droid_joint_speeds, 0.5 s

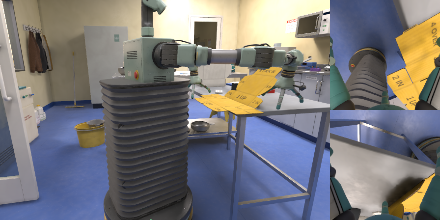R joints 87 42 -88 54 -114 99 13, 630 -377 831, 7 17 -98, -84 54 3, 142, tips 0 -109 127, 95 55 129, -95 55 128. L joints 95 38 -106 114 -122 87 32, 471 153 805, 10 -4 -99, 94 -33 11, 142, tips 0 108 127, 96 -55 128, -95 -55 129. Torso joints 261. Base. Camera -435 -991 1071, 48 84 -25, 87 -49 -1

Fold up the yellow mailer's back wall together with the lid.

[0.00, 0.00, 0.00, 0.00, 0.00, 0.00, 0.00, 0.00, 0.000, 0.000, 0.000, 0.000, 0.000, 0.000, 0.000, 0.000, 0.000, -0.06, -0.10, -0.04, -0.22, 0.14, 0.05, -0.17, 0.00, 0.000, 0.000, 0.000, 0.000, 0.000, 0.000, 0.000, 0.000, 0.000, 0.000, 0.000, 0.000, 0.000]
